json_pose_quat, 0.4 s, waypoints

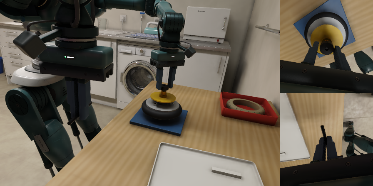R 317 -430 193, -1 0 -100, -100 0 1, 6. L 453 -68 136, 0 0 -100, -79 -62 0, 38. Base. Camera 477 -728 371, -15 91 -38, 98 19 6
{"right": {"position": [0.317, -0.430, 0.193], "rotation": [0.003, 0.706, -0.709, -0.003], "gripper": 0.006}, "left": {"position": [0.453, -0.068, 0.136], "rotation": [0.003, 0.900, -0.437, 0.000], "gripper": 0.038}, "base": [0.000, 0.000, 0.000]}

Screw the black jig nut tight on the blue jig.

{"right": {"position": [0.317, -0.431, 0.193], "rotation": [0.003, 0.706, -0.708, -0.003], "gripper": 0.000}, "left": {"position": [0.452, -0.068, 0.136], "rotation": [0.004, 0.990, -0.139, -0.002]}}
